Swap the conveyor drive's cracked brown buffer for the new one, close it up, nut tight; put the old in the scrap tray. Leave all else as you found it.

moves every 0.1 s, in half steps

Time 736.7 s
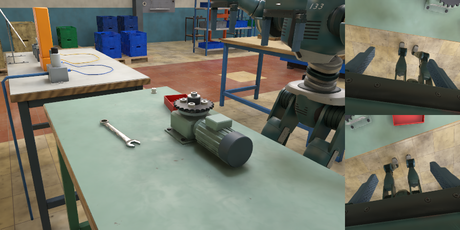C521 R546525532500600500458500591110e543481607 L575531462500600500459500591110e640486425

hold
R500506500 L500506500
R500518500e500518500 L500518500e500518500
R500532500e500534500 L500532500e500534500
R500536500e500538500 L500536500e500538500
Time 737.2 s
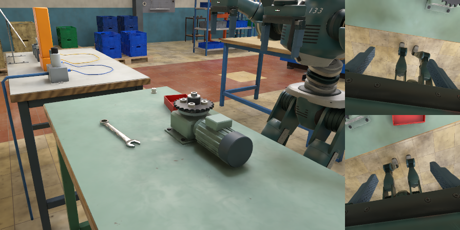C521 R546530532500600500458500591110e543485607 L575536462500600500459500591110e640490425

R500524500e500526500 L500524500e500526500
R500510500 L500510500
hold
hold
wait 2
B501501500
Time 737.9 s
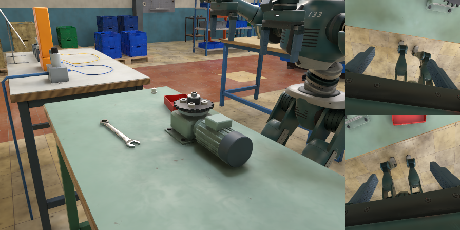C521 R546532532500600500458500591110e543488607 L575538462500600500459500591110e640493425

B508504502
B519509504
B531515507
B542521509
B550525510
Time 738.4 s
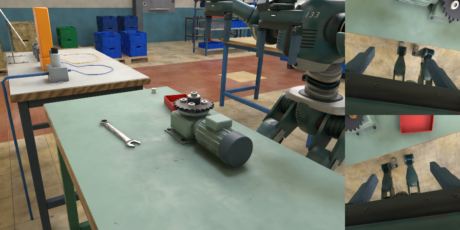C521 R538532520500600500456501590110e533488595 L568538451499600500457500590110e634493415

B554527511
B556528512
B556527512
B552526511
B546523510
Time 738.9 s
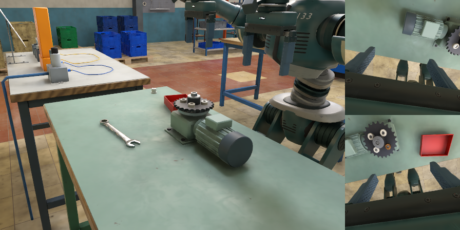C521 R519533489501600500452500588110e511488564 L552538421500600500453499588110e620493388

B538519508
B528513506
B516508503
hold
hold
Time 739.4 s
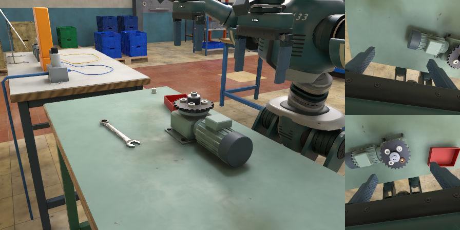C521 R511533475501600500451500587110e502488550 L545538407500600501451499587110e614493376

hold
hold
hold
hold
hold
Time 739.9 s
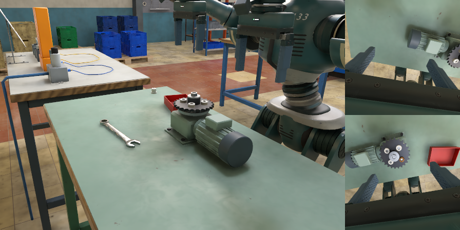C521 R512532476500600500451500587110e502488550 L546538408500600500451500587110e614493377

hold
L497500497499502502500
L493500496499504504500
L487502494496508507500
L479502490492514512500e504496501
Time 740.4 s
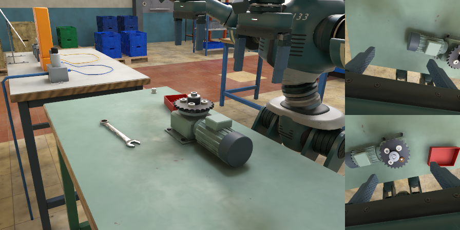C521 R512532476500600500451500587110e502488550 L544538407497600499454499589110e614494376

L473500488491518516500e506492502
L469498484489524519500e507494501
L463496482486528522500e507496501
L457494480482532524500e507494501
L453488478478538526500e510494501
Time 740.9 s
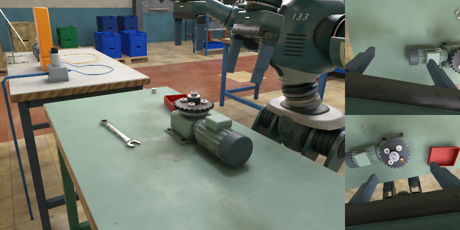C521 R512532476500600500451500587110e502488550 L533537402474596489479505598110e616492377

L448482477474542528500e510494501
L446478478467548530500e512492502
L443470478461552530500e513492500
L443462481456556531500e514492502
L442454485449560530500e514492502
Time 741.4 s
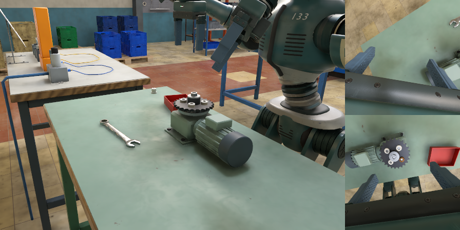C521 R512533476500600500451500587110e502488550 L518529397442579479521539590110e619490377

L444448492440564531500e516492503
L448440500433566530500e517492501
L454434511426566532500e520494501
L459428520418568533500e520494501
L467424533410570532500e523496501
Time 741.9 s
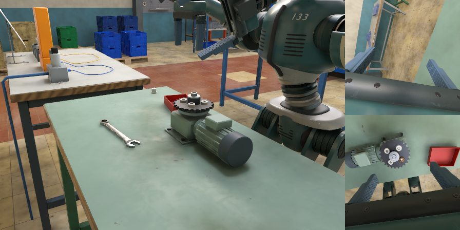C521 R512532476500600500451500587110e502488550 L506512400411543484539590521110e623488378

L478420544404568534500e524496499
L492422559397568539500e527500499
L507426569393568543500e531504497
L523436572392566545500
L539450572392562545500
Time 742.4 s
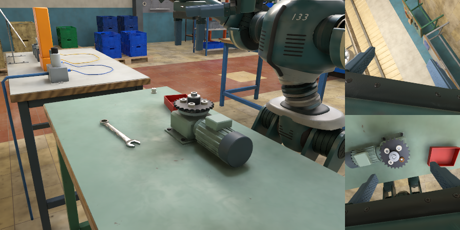C521 R512532476501600500451500587110e502488550 L507493417403507523487564424110e631487378

L553468568395558547500
L563490561399556545500
L571512549401554542500
L574530536402552538500
L576550522406550533500
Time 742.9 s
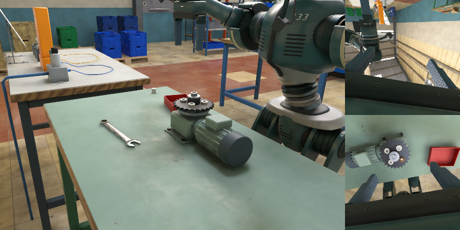C521 R512532476501600500451500587110e502488550 L524494429421510560439478423110e640492376

L576566504407550529500
L575578485410548523500
L574586468414546519500
L571590453419544513500
L569590440422542505500
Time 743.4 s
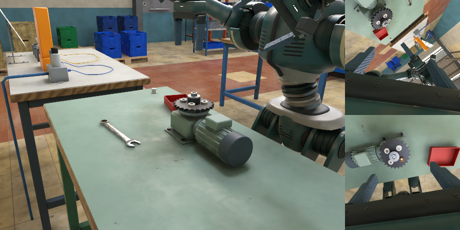C521 R512532476501600500451500587110e502488550 L546517422447554565431427504110e648499376

L568584429426540501500e523516501
L567576421433536496500e521514502
L568568416438534490500e520516501
L567560415443530486500e517518501
L562550417450528484500e514516502
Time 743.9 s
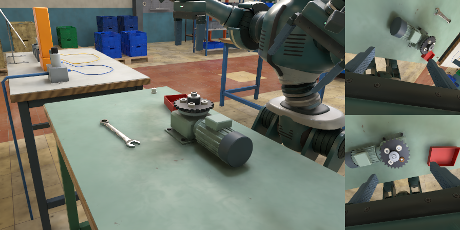C521 R512532476500600500451500587110e502488550 L563535402467585540438448559110e654505376

L561540421456524481500e512512502
L559532427461520481500
L555524434466518482500
L550518440471514481500
L545512449476510482500
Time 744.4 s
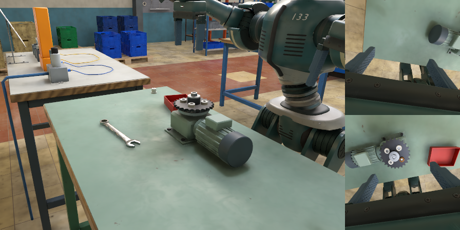C521 R512532476500600500451500587110e502488550 L578542383488598513446483583110e658509376

L538508458482508485500
L530506468485508487500
L523504475489506488500
L519502484494504492500
L511500491
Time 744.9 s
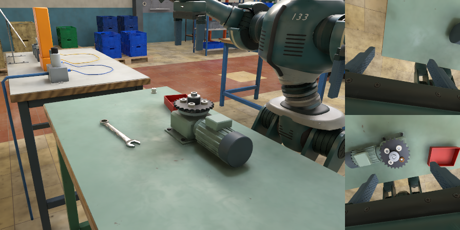C521 R512532476500600500451500587110e502488550 L586544375499600501451499587110e659511376

L504500495498500499500
hold
hold
R487508500500526500460 L483504523500504500460
R474514499500556500460 L464506546500510500460
